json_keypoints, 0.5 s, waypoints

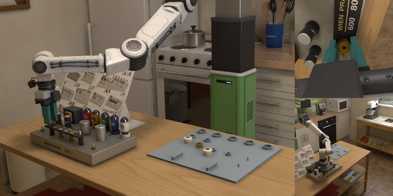R 875 -227 109, 0 0 -100, 96 27 0, 26. Base. Camera 1754 1078 608, -71 -65 -27, -66 75 -5
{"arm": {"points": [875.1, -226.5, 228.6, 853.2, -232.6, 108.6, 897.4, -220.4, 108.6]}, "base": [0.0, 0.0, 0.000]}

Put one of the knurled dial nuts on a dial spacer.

{"arm": {"points": [875.6, -226.9, 223.1, 855.6, -226.4, 103.1, 895.7, -227.7, 103.1]}, "base": [0.0, -0.1, 0.000]}
